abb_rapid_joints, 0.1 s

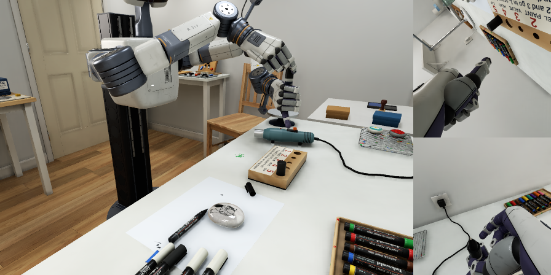R joints 90 32 -67 101 47 -82 114, 661 -58 283, 41 58 -71, 82 -58 0, 22, tips 15 21 124, 15 72 125, 6 43 74, -10 41 66, -21 39 60. L joints 104 19 -119 88 -9 -29 28, 734 -39 178, 100 0 -9, 1 99 15, 0, tips 66 -95 80, 23 -41 59, 6 -39 56, -12 -36 47, -28 -38 59. Torso joints 527. Base. Camera 879 -795 350, -51 78 -35, 84 55 0
T_ROB_R: MoveAbsJ [90.2,32.0,-67.2,100.6,47.3,-81.5,114.3], vmax, fine, tool0;
T_ROB_R: g_MoveTo 21.7;
T_ROB_R: Set_thumb [15.0,20.9,124.1];
T_ROB_R: Set_index [14.9,72.3,125.4];
T_ROB_R: Set_middle [5.9,43.1,73.8];
T_ROB_R: Set_ring [-9.9,40.6,66.0];
T_ROB_R: Set_little [-20.9,38.7,59.7];
T_ROB_L: MoveAbsJ [104.2,18.6,-119.0,88.2,-9.1,-28.6,28.5], vmax, fine, tool0;
T_ROB_L: g_MoveTo 0.0;
T_ROB_L: Set_thumb [65.6,-94.8,79.9];
T_ROB_L: Set_index [22.7,-40.8,58.6];
T_ROB_L: Set_middle [5.5,-38.6,56.5];
T_ROB_L: Set_ring [-11.6,-36.1,47.2];
T_ROB_L: Set_little [-28.0,-38.2,59.0];
Set_torso [526.9];
Set_base [0.0,0.0,0.0];

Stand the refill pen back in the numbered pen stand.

T_ROB_R: MoveAbsJ [89.6,30.8,-67.8,99.6,46.0,-81.1,114.9], vmax, fine, tool0;
T_ROB_R: g_MoveTo 15.6;
T_ROB_R: Set_thumb [15.0,24.3,124.0];
T_ROB_R: Set_index [14.9,68.0,125.4];
T_ROB_R: Set_middle [5.8,43.7,73.8];
T_ROB_R: Set_ring [-10.0,40.7,65.5];
T_ROB_R: Set_little [-21.3,38.6,59.8];
T_ROB_L: MoveAbsJ [104.1,18.6,-118.9,88.2,-9.2,-28.5,28.5], vmax, fine, tool0;
T_ROB_L: g_MoveTo 0.2;
T_ROB_L: Set_thumb [63.9,-95.4,79.9];
T_ROB_L: Set_index [22.8,-42.9,56.6];
T_ROB_L: Set_middle [5.4,-43.5,52.9];
T_ROB_L: Set_ring [-11.7,-38.0,46.1];
T_ROB_L: Set_little [-28.4,-39.5,56.3];
